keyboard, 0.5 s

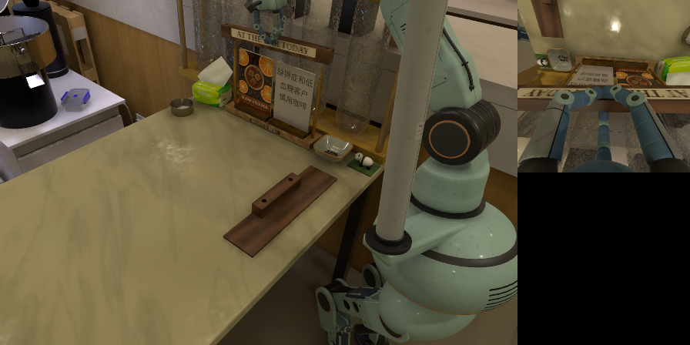R 50 401 1131, 10 100 2, -40 2 92, 16, tips 0 -10 144, 6 1 145, -28 16 147. Base. Camera 749, 2 63 78, 100 -3 0

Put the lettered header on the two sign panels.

> d7 f9 w58 e3 x15
